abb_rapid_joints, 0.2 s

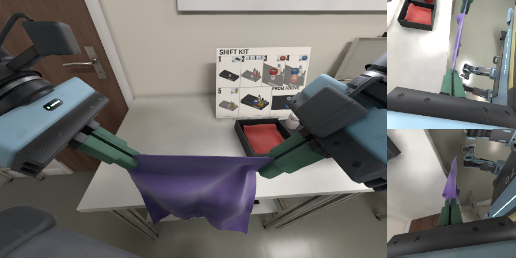R joints 146 42 -78 124 126 -75 166, 351 -63 216, -8 45 -89, -98 -19 0, 2. L joints 129 67 -54 142 123 -72 4, 315 146 215, 12 -62 -77, -98 -19 0, 3. Torso joints 301. Base. Head 14 43. Camera 226 20 387, 71 18 -68, 24 -97 0
T_ROB_R: MoveAbsJ [146.3,41.9,-78.3,123.8,125.9,-75.4,165.8], vmax, fine, tool0;
T_ROB_R: g_MoveTo 1.9;
T_ROB_L: MoveAbsJ [128.5,67.2,-53.9,142.4,122.5,-72.4,3.6], vmax, fine, tool0;
T_ROB_L: g_MoveTo 2.8;
Set_torso [301.3];
Set_base [0.0,0.0,0.0];
Set_head [14.0,43.0];

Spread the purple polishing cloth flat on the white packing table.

T_ROB_R: MoveAbsJ [143.1,38.9,-81.4,116.8,121.7,-76.3,160.4], vmax, fine, tool0;
T_ROB_R: g_MoveTo 0.0;
T_ROB_L: MoveAbsJ [126.4,66.4,-60.0,136.4,117.9,-73.0,-4.0], vmax, fine, tool0;
T_ROB_L: g_MoveTo 5.6;
Set_base [-0.1,0.0,0.0];
